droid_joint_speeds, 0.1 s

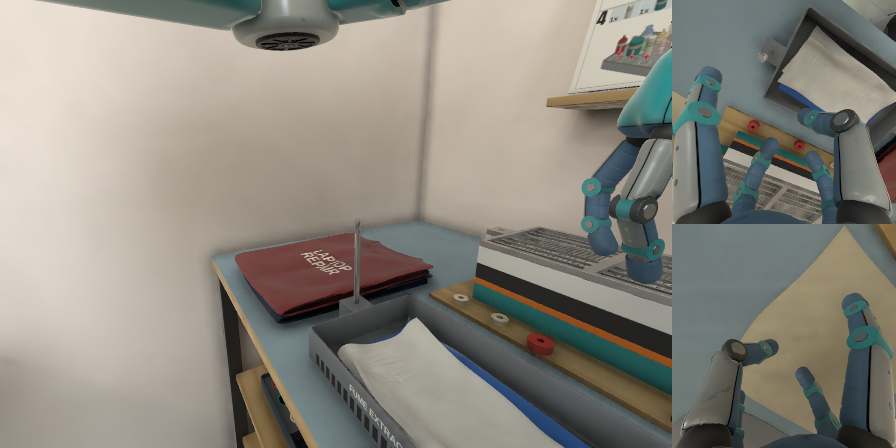R joints 64 53 -63 87 79 -85 70, 515 -278 55, 1 0 -100, 91 -42 1, 29, tips 0 -17 123, 73 0 123, 0 26 123, -73 0 123. L joints 95 27 -72 89 -84 91 -135, 428 5 200, -1 0 -100, -80 60 0, 29, tips 0 26 123, 76 0 122, 0 -16 123, -41 0 123. Torso joints 431. Base. Head 39 15. Camera 150 58 272, 75 61 -26, 63 -78 0

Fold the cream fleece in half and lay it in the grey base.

[-0.10, -0.06, -0.03, -0.15, -0.08, 0.12, -0.11, 0.77, 0.000, 0.000, 0.000, 0.000, 0.000, 0.000, 0.000, 0.000, 0.000, 0.000, 0.000, 0.000, 0.03, -0.10, 0.00, -0.09, 0.00, 0.00, 0.01, 0.77, 0.000, 0.000, 0.000, 0.000, 0.000, 0.000, 0.000, 0.000, 0.000, 0.000, 0.000, 0.000, 0.000, 0.000, 0.000, 0.00, 0.00, 0.00]
